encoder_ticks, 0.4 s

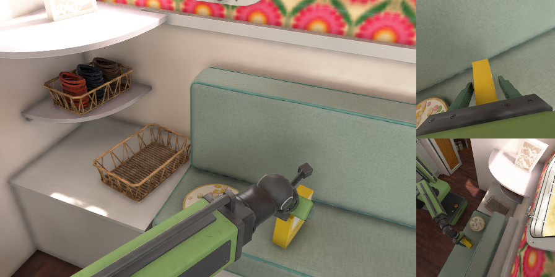R joints 27 16 12 -49 -17, 695 -285 141, 65 -16 -74, -25 -97 -1, 67. Torso joints 209. Camera -13 -311 836, 76 30 -58, 38 -92 2
2355,16,2181,1491,1856,67,209

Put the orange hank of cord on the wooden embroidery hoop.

2355,16,2181,1491,1856,67,224
